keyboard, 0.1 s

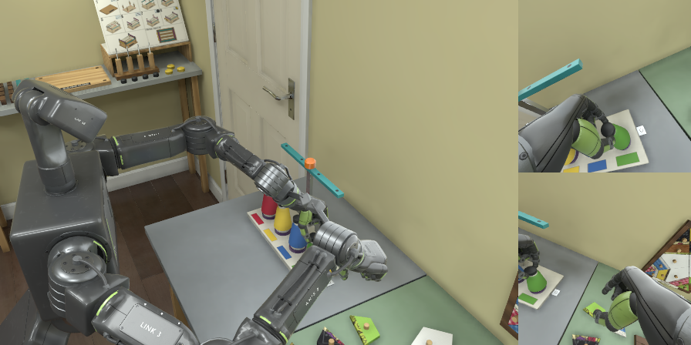R 184 784 792, -12 95 28, 91 0 41, 19, tips 15 23 124, 15 70 125, 6 44 74, -10 40 66, -22 39 59. L 119 853 998, 9 99 -14, -80 -1 -60, 13, tips 15 -26 124, 16 -63 124, 6 -43 65, -9 -40 58, -21 -40 53. Base. Camera 978, -2 55 84, 100 3 0

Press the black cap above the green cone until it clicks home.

R> x1 L> x13 thumb -1 7 3 index 0 -4 2
